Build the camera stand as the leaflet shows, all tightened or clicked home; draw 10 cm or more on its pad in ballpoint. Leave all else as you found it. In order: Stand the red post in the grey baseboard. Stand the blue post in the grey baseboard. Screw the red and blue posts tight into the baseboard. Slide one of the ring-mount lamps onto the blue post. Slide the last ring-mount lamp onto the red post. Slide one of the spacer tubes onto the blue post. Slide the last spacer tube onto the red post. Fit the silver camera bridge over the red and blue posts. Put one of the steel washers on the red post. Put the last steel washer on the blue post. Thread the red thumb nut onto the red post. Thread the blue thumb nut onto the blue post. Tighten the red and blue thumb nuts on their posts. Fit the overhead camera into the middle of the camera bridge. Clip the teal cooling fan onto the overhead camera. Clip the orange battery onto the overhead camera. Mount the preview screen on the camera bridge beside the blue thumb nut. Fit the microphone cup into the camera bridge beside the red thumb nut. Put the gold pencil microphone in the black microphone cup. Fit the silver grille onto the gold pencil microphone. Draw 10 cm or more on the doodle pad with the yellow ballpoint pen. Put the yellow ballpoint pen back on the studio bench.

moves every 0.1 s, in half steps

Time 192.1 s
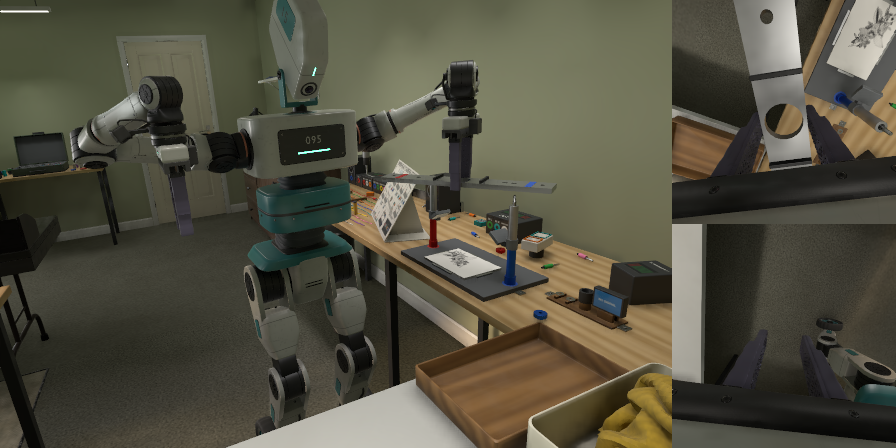C517 R418560456500600500457499590045e358518496 L573560514500600500559500580058e593501587

B517500500
B510500500
B504500501
B502500505
B503500513
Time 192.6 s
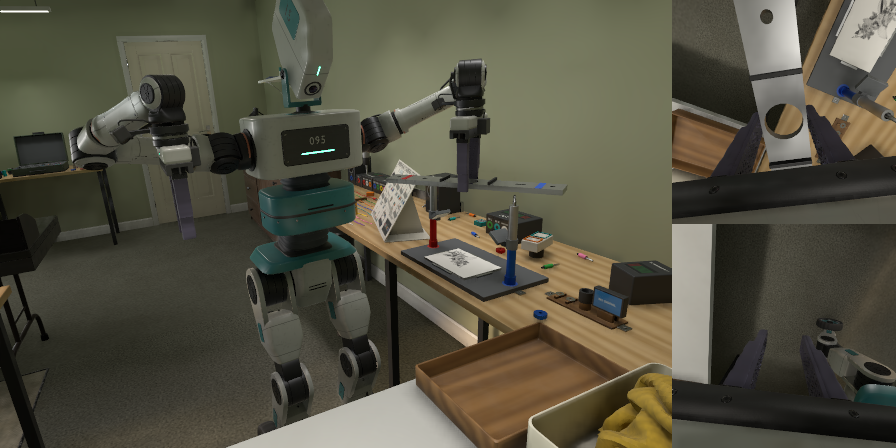C517 R420560452500600500456500590045e361518490 L576560511500600500559500581058e595501582

B506500522
R503500499 B509500530
R503500499500498500500 L502498501 B512501538
B514501545
B515501551
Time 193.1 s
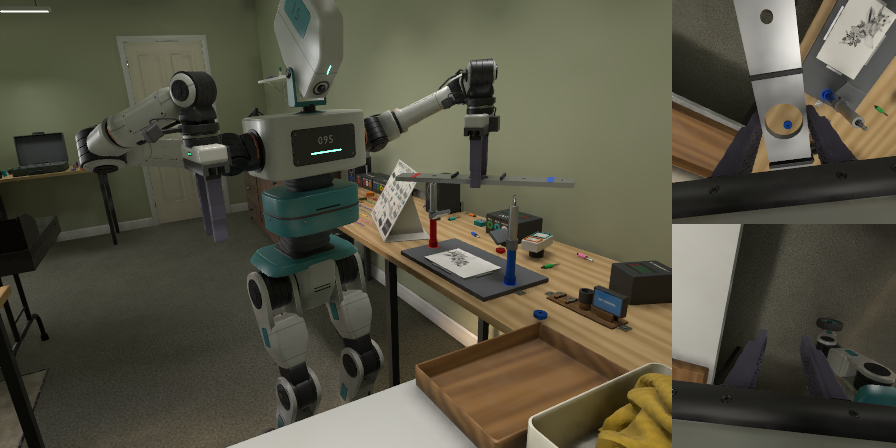C517 R440560443500600500445500583045e376518474 L587560520500600500548500587058e597501594

B517500557
R500500500 L499496502 B518501563
B520501569
B521502573
L501496501 B522502576
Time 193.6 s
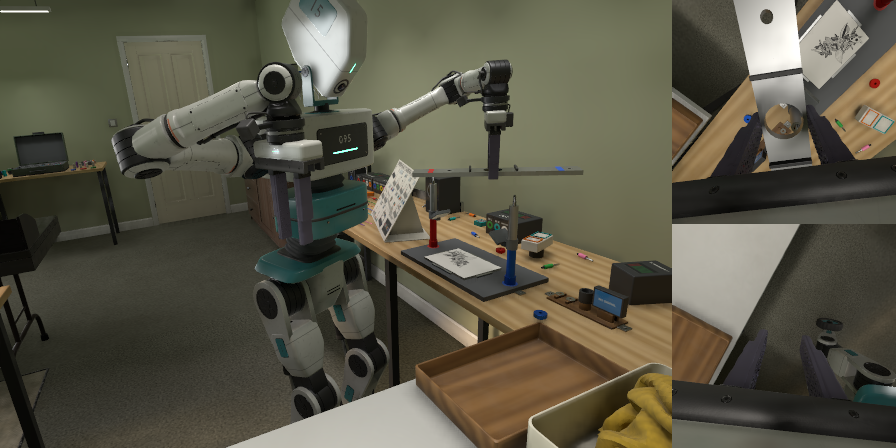C517 R480560432500600500426500567045e411518446 L603560544500600500525500597058e595501618

B523502578
B523501580
B523501582
L498496501 B523502582
R501498502 B524502581
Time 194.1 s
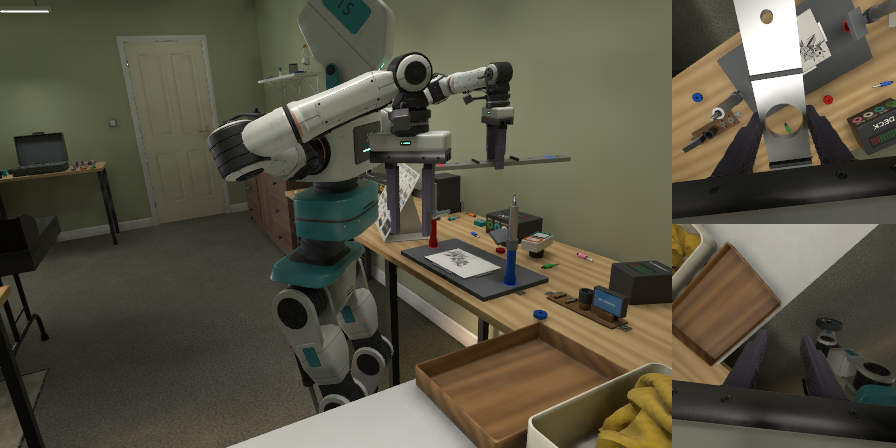C517 R532560433500600500409500541045e462517425 L616560577500600500495500600058e585501645

B523502579
B522502576
B521501573
B520501569
R498500498 B519501565
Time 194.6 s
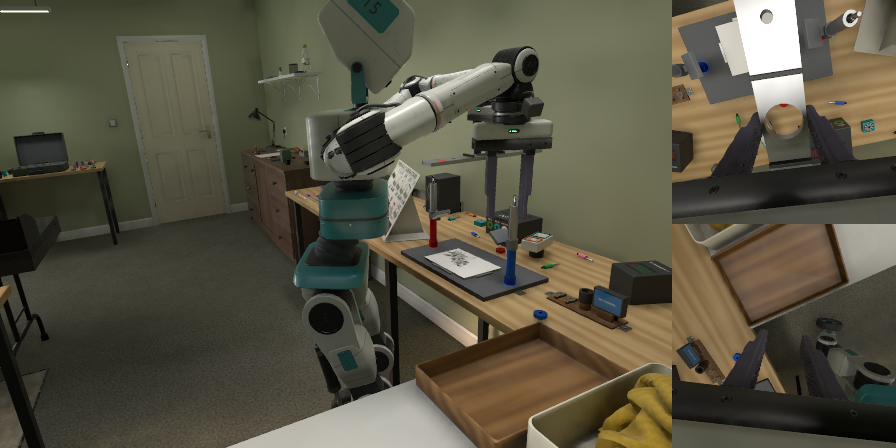C517 R579560448499600500401499514045e514517421 L617560610500600500466500594058e569501666

B517501559
B515501553
L498496498 B514501547
B512500540
L500496498 B509500532
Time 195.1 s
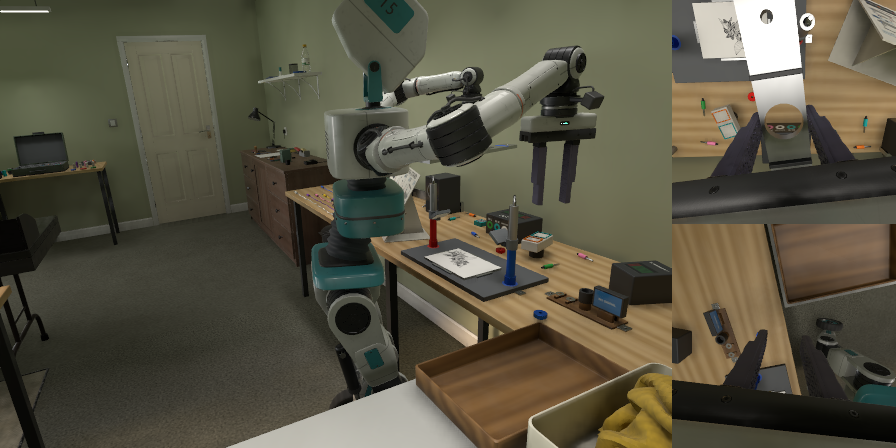C517 R607560466500600500400500494045e548517427 L613560632500600500449500586058e554501678

R498500498 B507500523
R496500498 L498494498 B504500515
L500496496 B502500507
R498500498
L500496498
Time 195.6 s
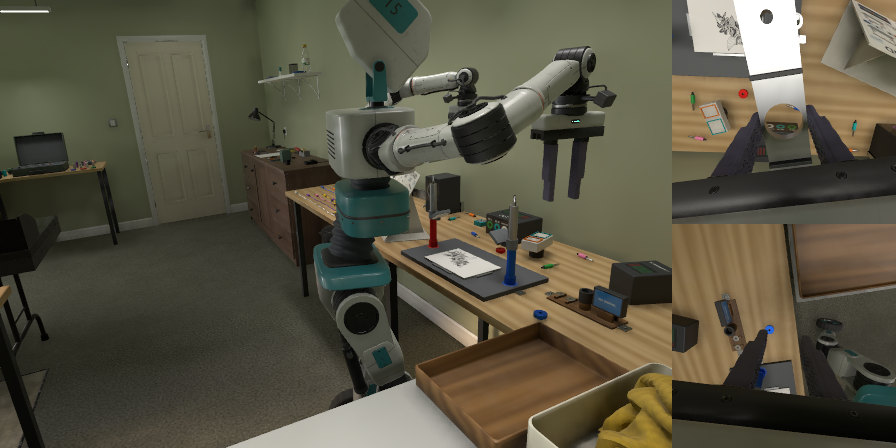C517 R614560471500600500401500489045e557518429 L612560637500600500444500583058e551501680

hold
hold
L497498492500508500500
L494500481500516500500
L494502471500524500500
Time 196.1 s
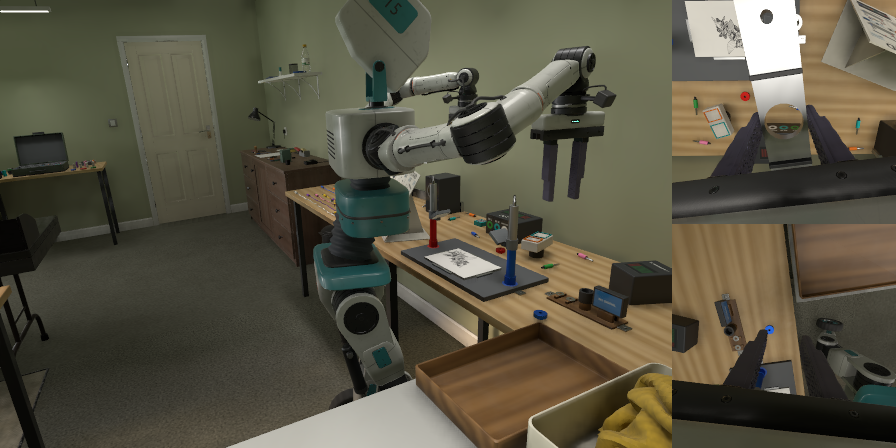C517 R613560471500600500401500489045e557518429 L611560635500600500450500586058e551501680

L492504465500530500500
L491504463500532500500
L489504460500534500500
L489502458498536500500
L489502458498534500500
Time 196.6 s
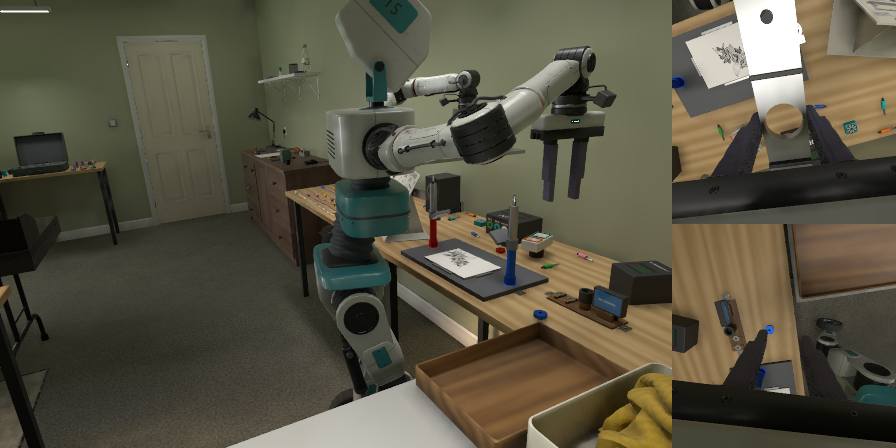C517 R613560471500600500401500489045e557518429 L609562625500600500479500598058e555501677

L489502460500534500500
L489502460500534500500
L489502460500534500500
L489502458500536500500e517492480
L491502459500536500500e517492480
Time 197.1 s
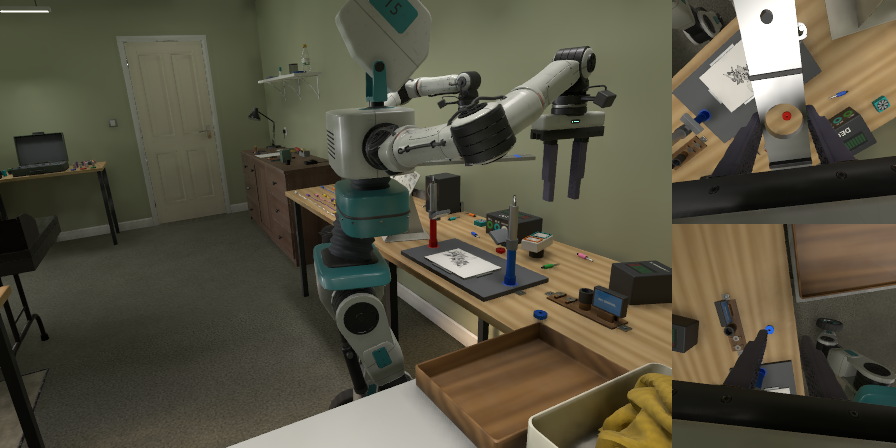C517 R613560471500600500401500489045e557518429 L606564614500600500514500599058e560500673

L491502461500534500500e519496480
L489502460500534500500e518498482
L489502460498534500500e519498480
L489502458498534500500
L489502460500534500500
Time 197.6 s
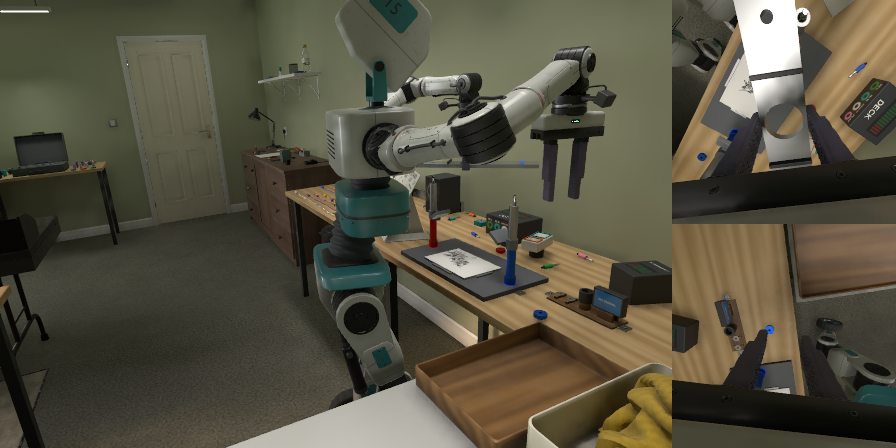C517 R613560471500600500401500489045e557518429 L603565603500600500546500589058e565500668

L489502460500536500500
L489502460500536500500
L491502461500534500500
L491504461500534500500
L491510462500534500500
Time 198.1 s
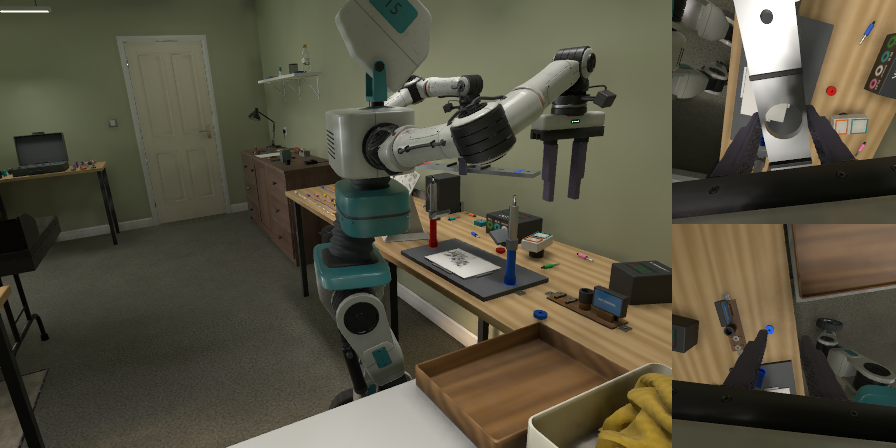C517 R613560471500600500401500489045e557518429 L601567592500600500573500568058e571500661

L490514466500534500500
L492518471498534500500
L493520475498532500500
L496516483500522500500
L498512488500514500500
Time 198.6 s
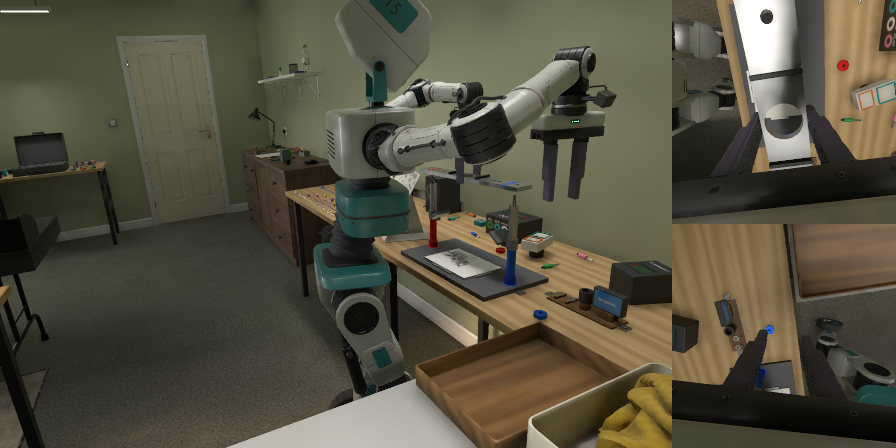C517 R613560471500600500401500489045e557518429 L599573584500600500590500543058e576504656

L499504494500508500500
hold
hold
L502500502502500500500
L501504504
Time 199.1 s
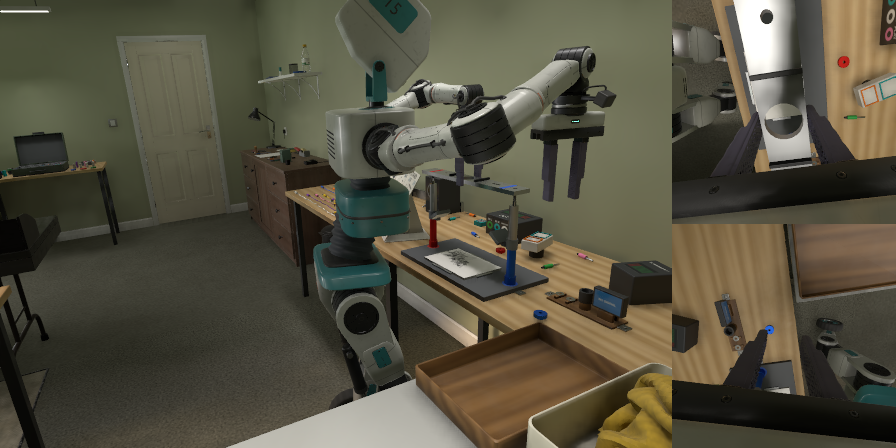C517 R613560471500600500401500489045e557518429 L599574584500600500592500540058e576504655

Le498496500
L500498500
L500496500
hold
L500498500
L500502500500502500500
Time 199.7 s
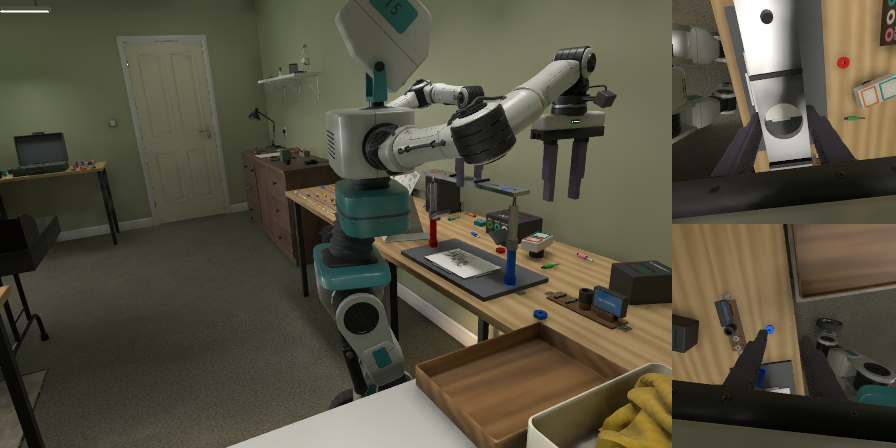C517 R613560471500600500401500489045e557518429 L599575584500600500592500540058e576504655

L500504500
L500506500
L500508500
L500508500
L500506500
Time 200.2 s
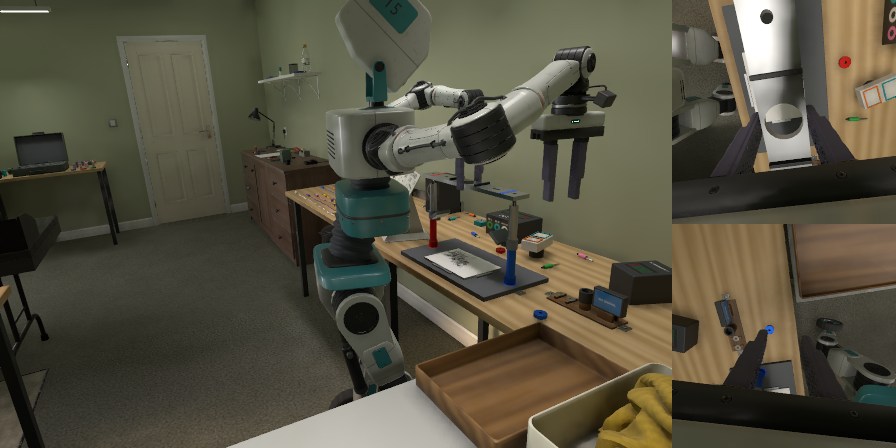C517 R613560471500600500401500489045e557518429 L599578584500600500592500539058e577506656

L498506500
L498508500
L500508500
L500506500
L500506500
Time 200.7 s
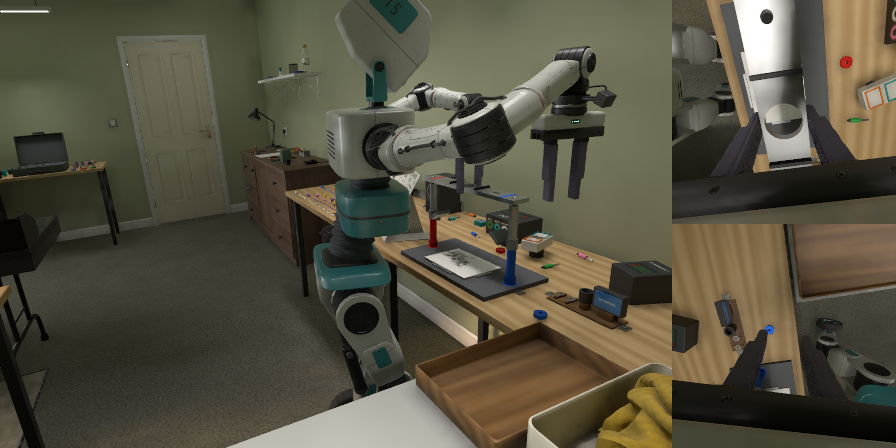C517 R613560471500600500401500489045e557518429 L599580584500600500592500539058e577507656

L498508500
L498508500
L500506498
L500506500
L498506500
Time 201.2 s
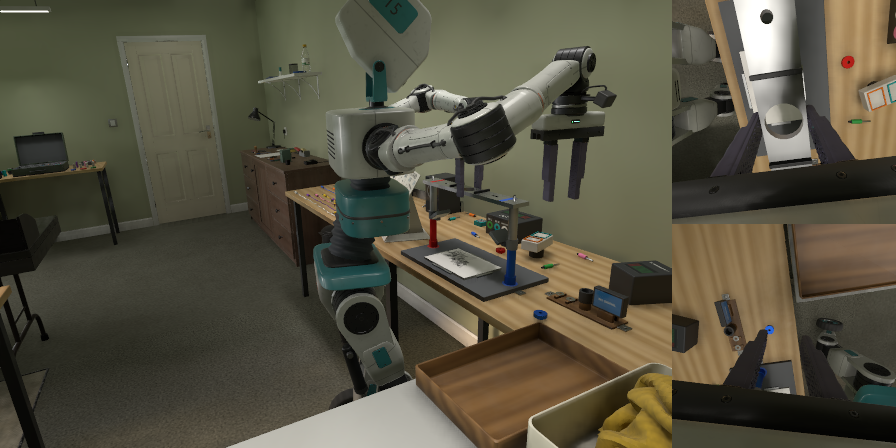C517 R613560471500600500401500489045e557518429 L599583584500600500592500539058e578508656

hold
L500502500
hold
hold
L500496500
hold
hold
L500498500500500500500
L500500500500500500520
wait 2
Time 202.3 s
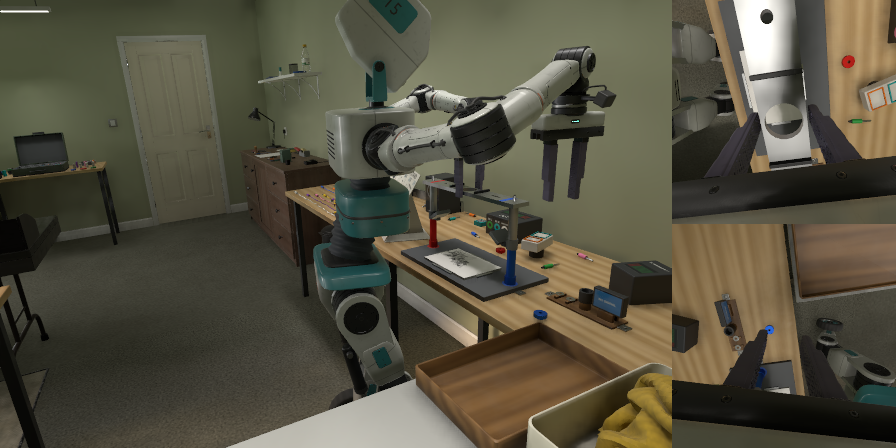C517 R613560471500600500401500489045e557518429 L599583584500600500592500539076e578509656

hold
hold
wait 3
R514516504500498500483 L498482500
R531534510500496500500 L498464502
R548552516500494500500 L498454512
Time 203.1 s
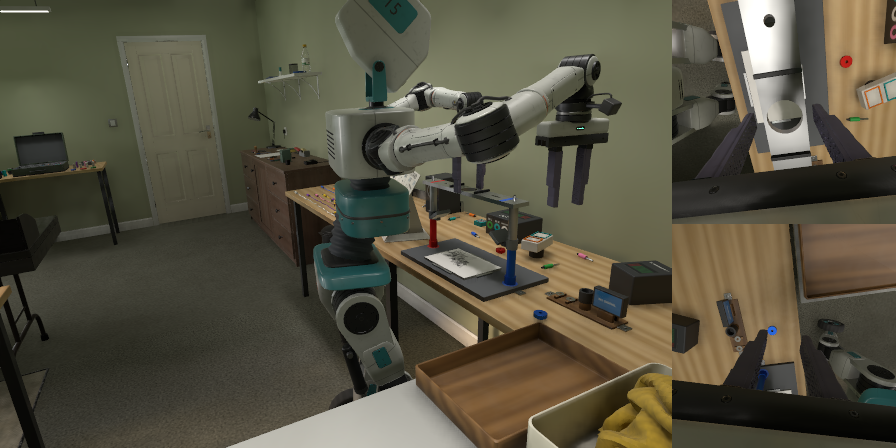C517 R616563472500600500401500487045e559518430 L599579584500600500592500539078e577507656

R560564522500492500500 L497454526
R565572527500492498500 L493464556
R565576529500492498500 L489478585
R558578536500492498500 L487484601
R553580541500492498500e550502535 L484486605e432510574
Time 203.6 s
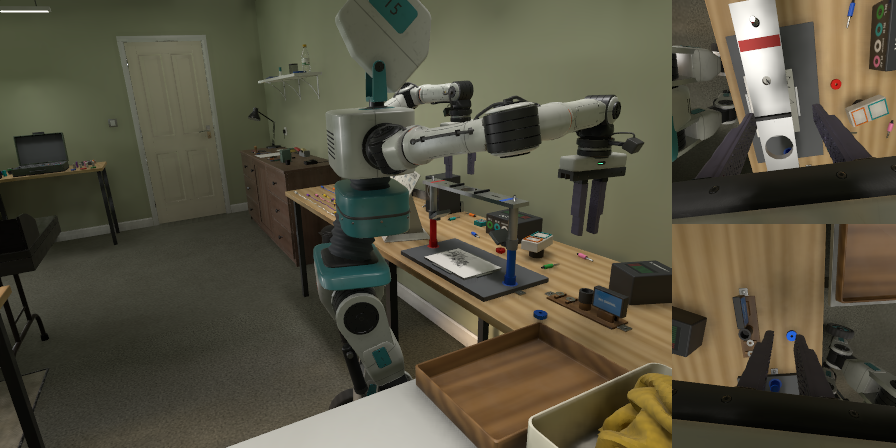C517 R634585481499600500402499479028e572518437 L596570604500600499592500539078e566506671

R546584546500490498500 L485486603502500500500e429510567
R540584552500490498500 L485484603
R535584555500492498500 L487486603
R533584555500492498500 L487486603
R529582558500492498500 L487486603
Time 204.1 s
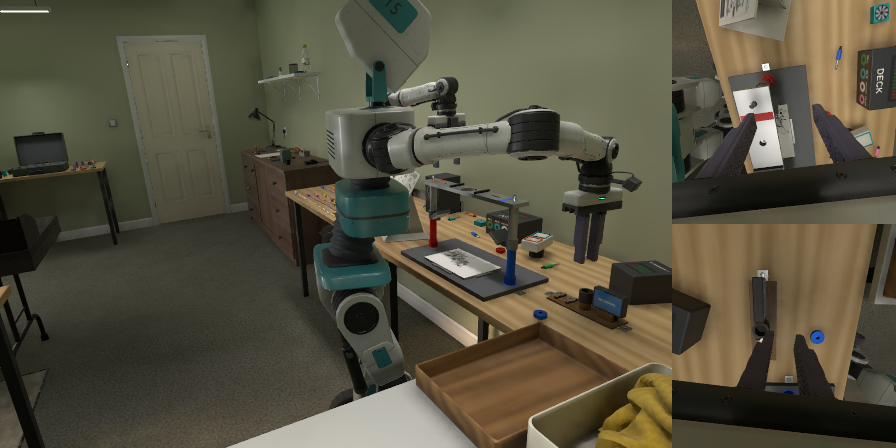C517 R645608495499600499404499471028e587522449 L592566633501600499592500539078e545512688

R520580561500492498500 L487484603
R512578566500490498500 L485484603
R503576569502490498500 L485486601
R493572570502492498500e530528550 L487486599
R488564565500492498500 L488486591
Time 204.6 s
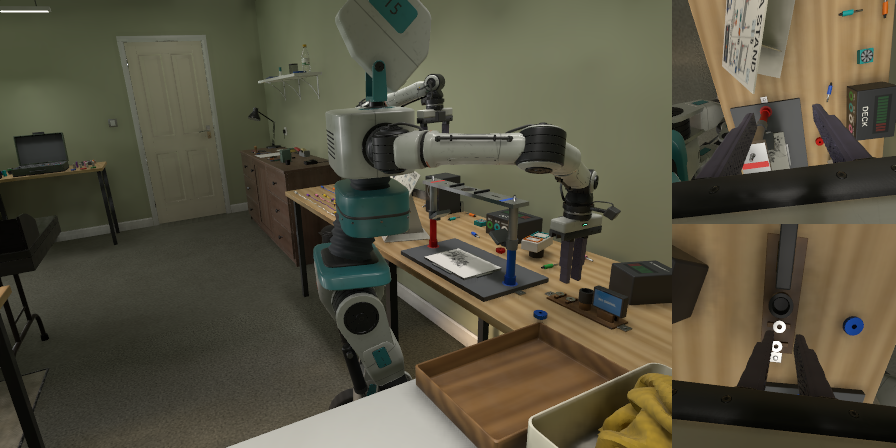C517 R646628512499600500407499464028e597531463 L589562658500600499592500539078e528520695

R491548553500494498500 L491490571
R493534535 L494494548
R496518518 L497496524
hold
R500500502500498500500 L500500500
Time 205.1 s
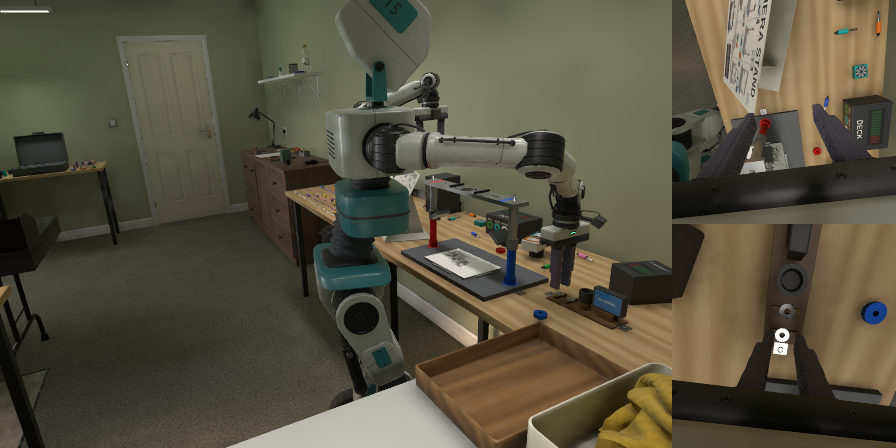C517 R644636520500600500408500461028e600535469 L587561669500600500592500539078e523522696

hold
hold
hold
hold
R502510500
R504522501502500500500
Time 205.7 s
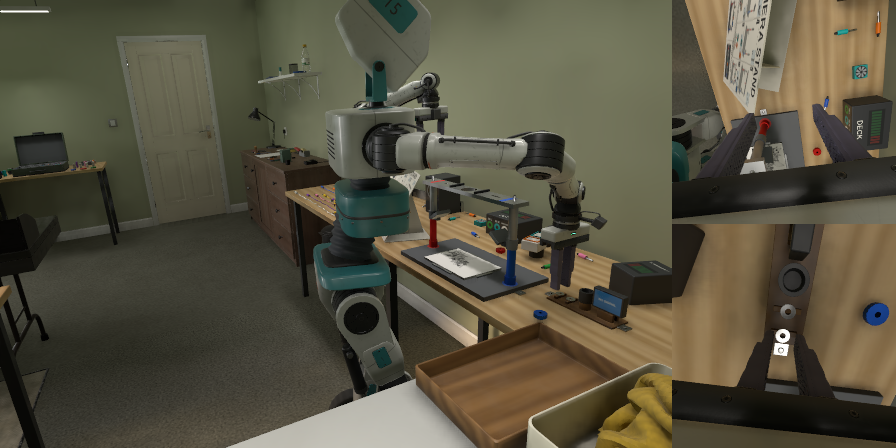C517 R644636520500600500408500461028e600535470 L587561669500600500592500539078e523522696

R504526501
R502522500
R500512500
hold
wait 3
R500502500
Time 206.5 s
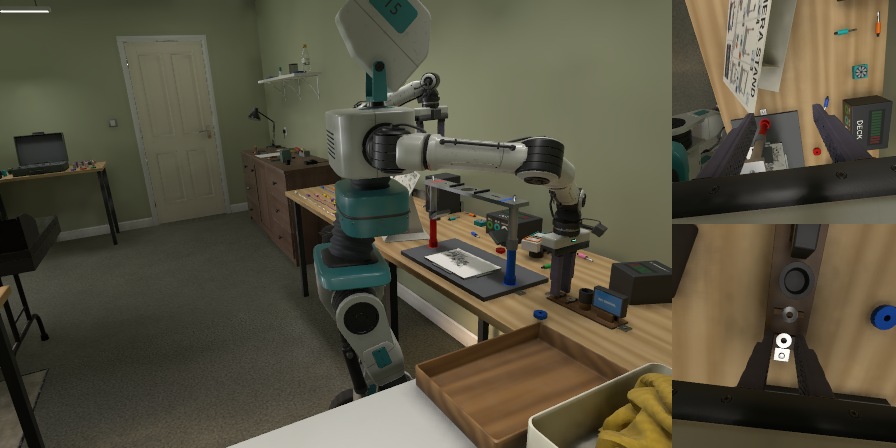C517 R645641520500600500408500461028e600538471 L587561669500600500592500539078e523522696

R500504500
R500506502
R500506502
R500504500
R500506500
hold
R500500500
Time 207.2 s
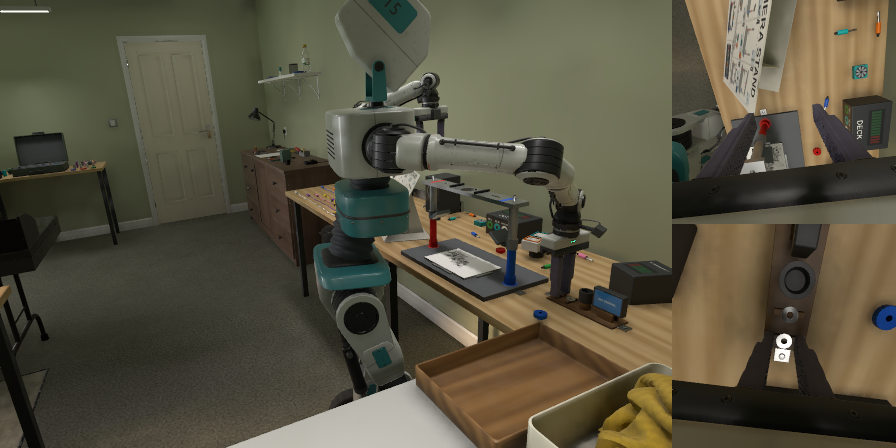C517 R645642520500600500408500461028e601539471 L587561669500600500592500539078e523522696

hold
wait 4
R500500500500500500472
hold
hold
hold
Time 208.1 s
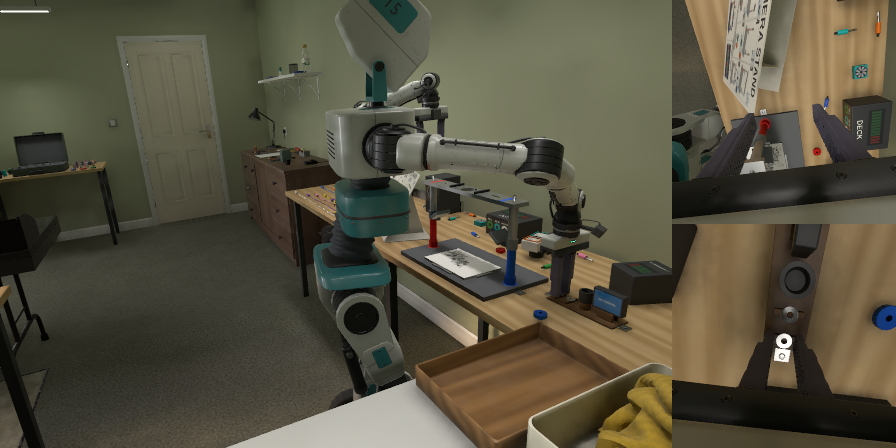C517 R645642520500600500408500461021e600539471 L587561669500600500592500539078e523522696

hold
hold
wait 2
R500482500
R500462498
R503444490
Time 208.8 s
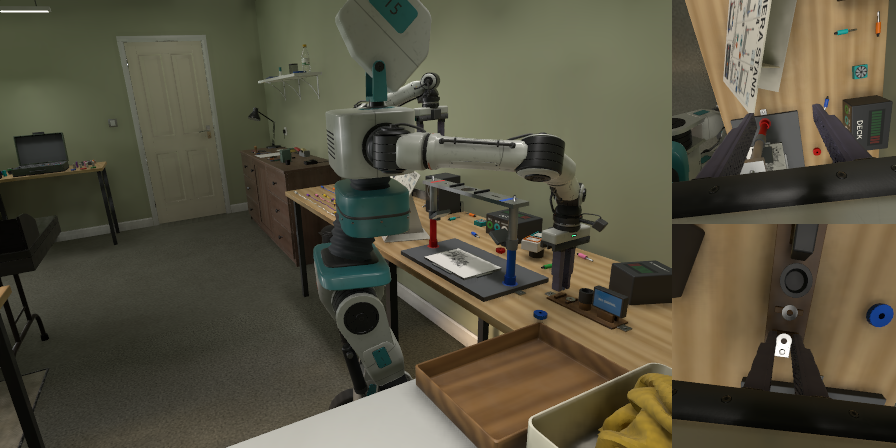C517 R645636520500600500408500461020e600536470 L587561669500600500592500539078e523522696

R505432478
R508422467500500500500
R509416459
R508414457
R505414458
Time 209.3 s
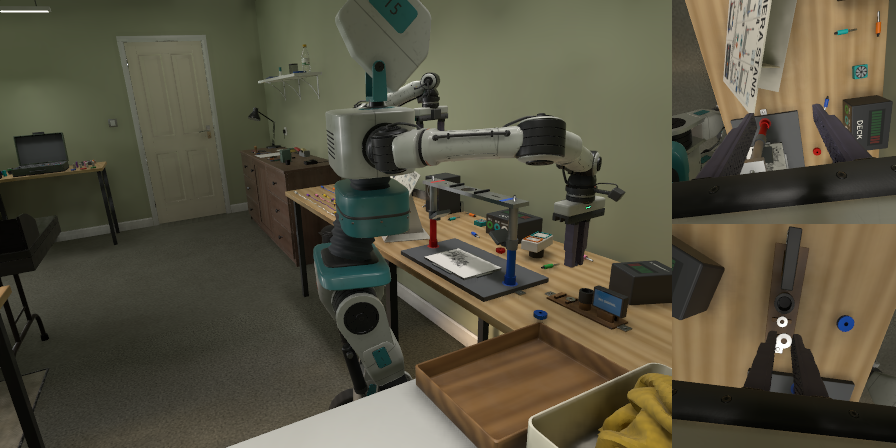C517 R647616511501600501408501461020e595526460 L587561669500600500592500539078e523522696

R499412464
R492412469e479458477
R487410472
R481408477
R474410486
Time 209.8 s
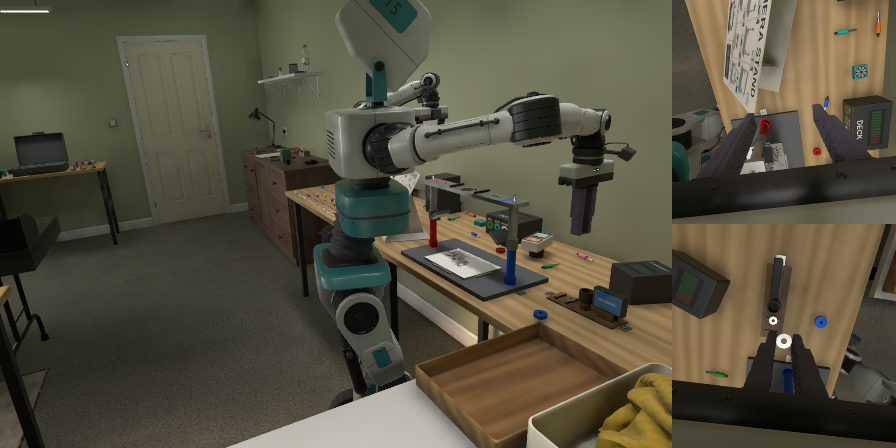C517 R644589502501600501408501461020e588516452 L587561669500600500592500539078e523522696

R469412494
R463416505
R460418515e482464496
R457424521
R456432525
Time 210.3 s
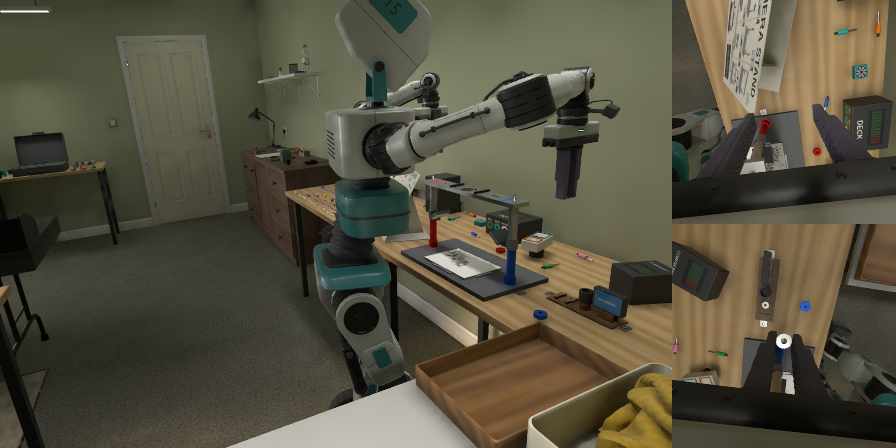C517 R634568505501600500408501461020e583507450 L587561669500600500592500539078e523522696

R465450522
R478466515
R489484509
R498496504
hold
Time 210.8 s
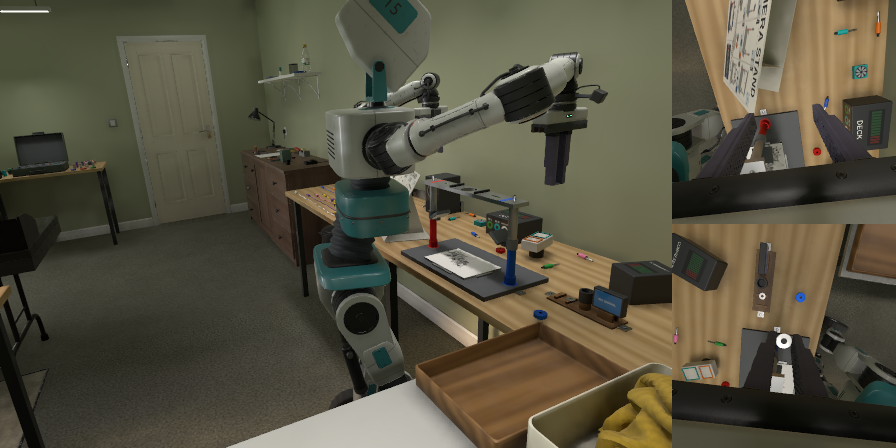C517 R629560508500600500408500461020e582504450 L587561669500600500592500539078e523522696

hold
B500500501
B500500508
B500500520
B500500535
L498500502 B500500548
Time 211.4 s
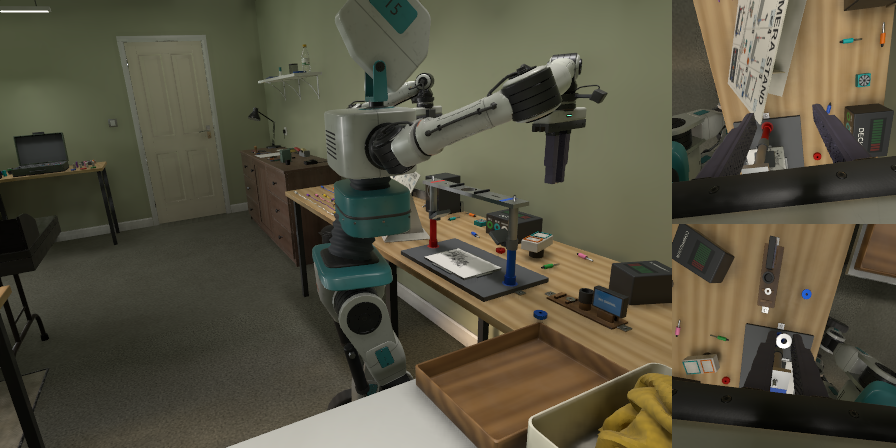C517 R631560515500600501411500455020e588504455 L581561674500600500590500544078e515522697

R499500504 B500500559
L498500501 B500500566
B500500570
B500500572
B500500570
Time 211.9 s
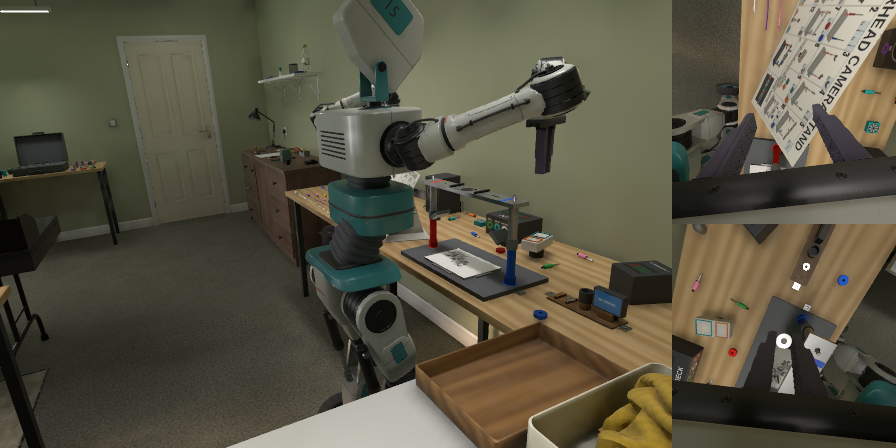C517 R638560548500600500425500434020e611504478 L549561688500600500576500565078e480522694

B500500565
L500500500 B500500557
B500500546
B500500533
R501500498 L503500500 B500500519
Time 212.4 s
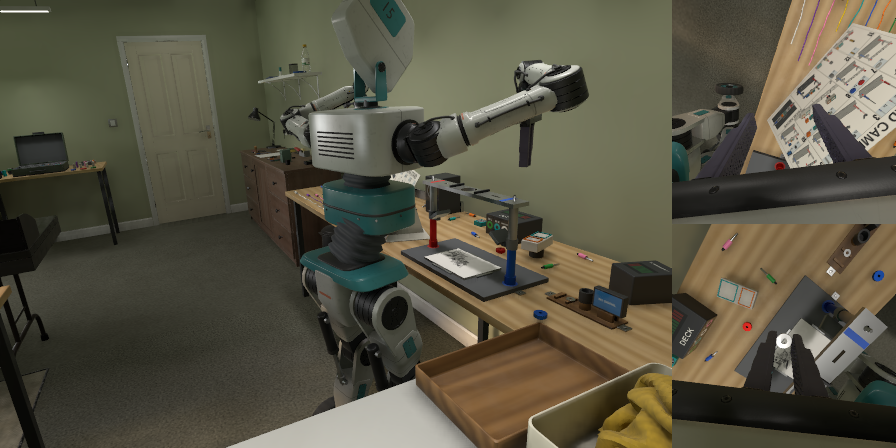C517 R637560574500600500439500421020e625504500 L522561694500600500561499579078e453522685

hold
R502500497 L503500500
hold
hold
L500500500
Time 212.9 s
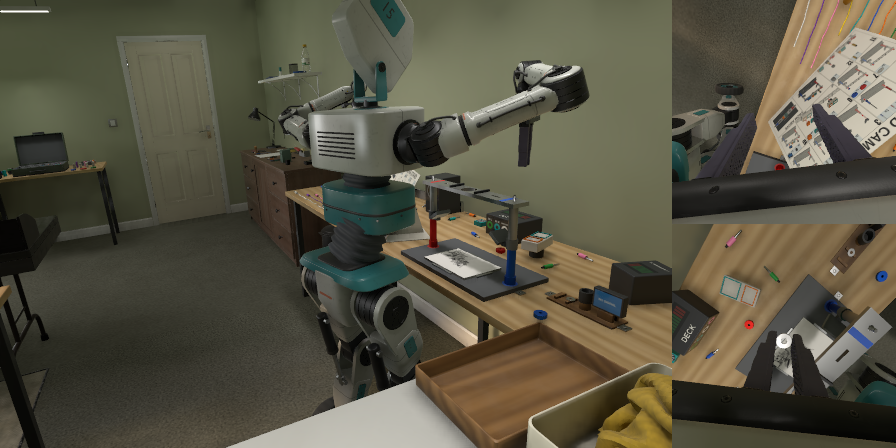C517 R638560575500600501440500420020e626504501 L521561694500600500560500580078e452522685

hold
hold
R485502514500502500500
R466504532
R447506550500504500500
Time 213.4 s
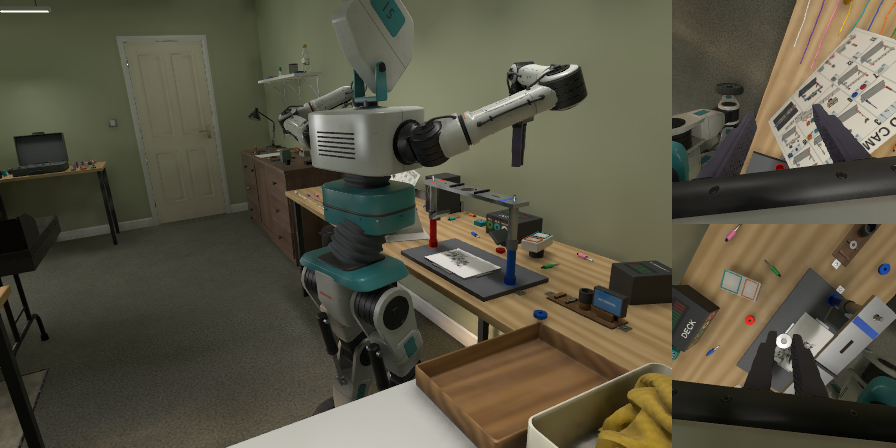C517 R633561579500600500439500421020e626504504 L521561694500600500560500580078e452522685

R432508564500506500500
R424510570500506500500e498478566
R423512572502506501500e494478571
R423510572502506501500e492482574
R423510572502506501500e486484578
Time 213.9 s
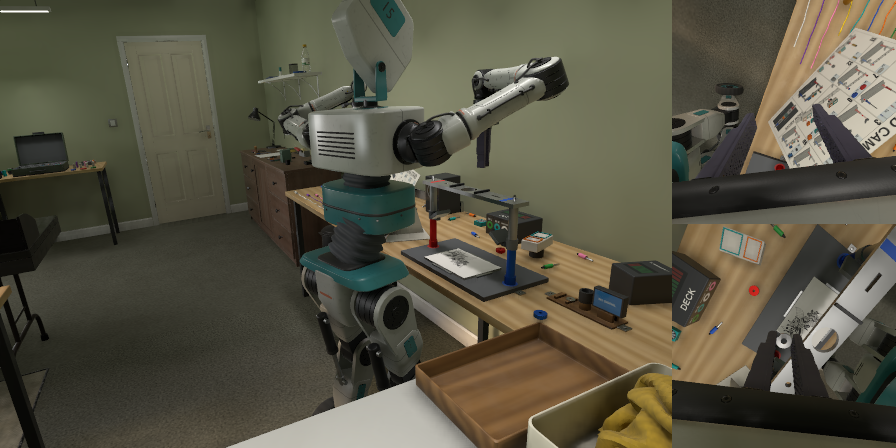C517 R612564599500600500434500425020e625498522 L521561694500600500560500580078e452522685

R423510572502506501500
R423512572502506501500
R423516572502508501500
R424518570502508501500
R426522567500506500500e462498579
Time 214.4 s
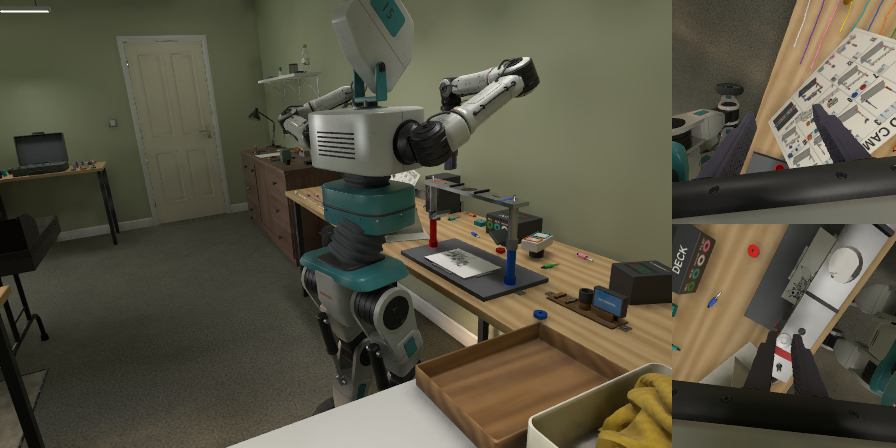C517 R593567616500600500430500429020e618496546 L521561694500600500560500580078e452522685

R433524562500504500500e462500574
R448520548503504500500e469502554
R465516533
R485508516502502501500
R496502505
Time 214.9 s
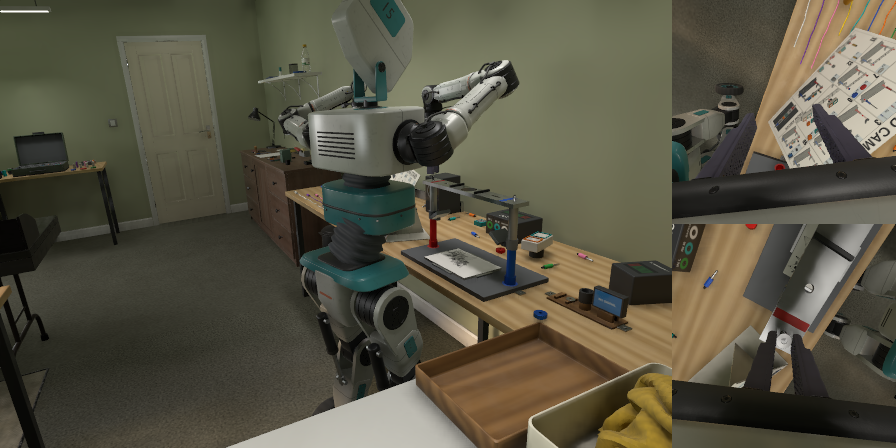C517 R580572628500600500427500432020e611497559 L521561694500600500560500580078e452522685

hold
hold
hold
R502504501
R503508500
R501510498
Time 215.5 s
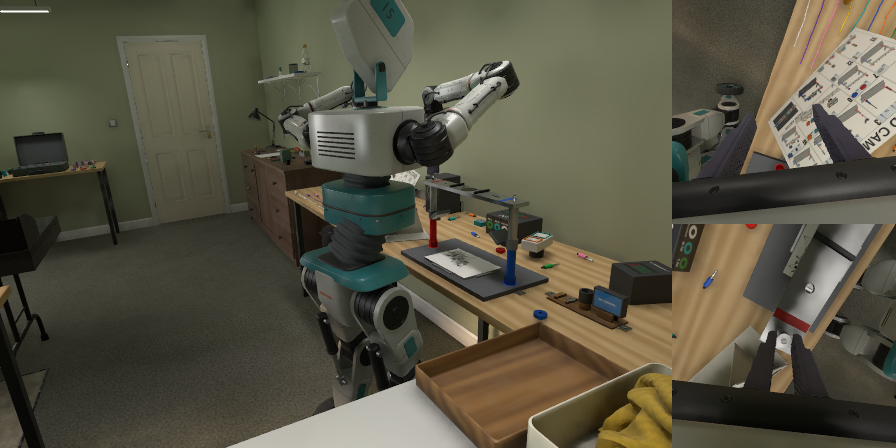C517 R580573628500600500427500431020e611497559 L521561694500600500560500580078e452522685

R500510500
R500510500
R500510500
R500510500
R500510500
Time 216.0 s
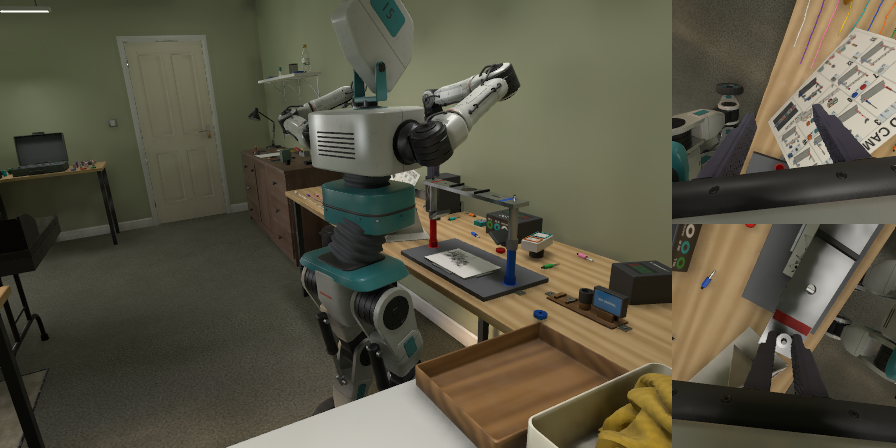C517 R580576628500600500427500432020e611499560 L521561694500600500560500580078e452522685

R500510500
R500510500
R500512500
R500510500
R500506500
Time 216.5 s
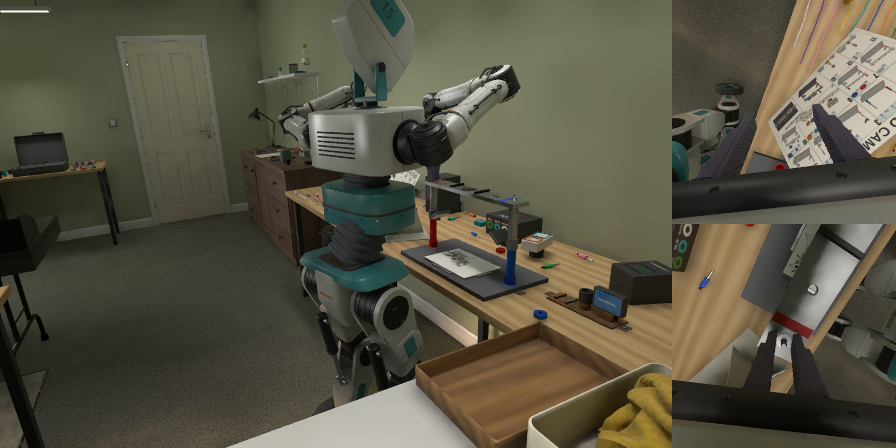C517 R580578628500600500427500431020e612500560 L521561694500600500560500580078e452522685

hold
hold
R500500500
hold
hold
hold
R500500500500500500521
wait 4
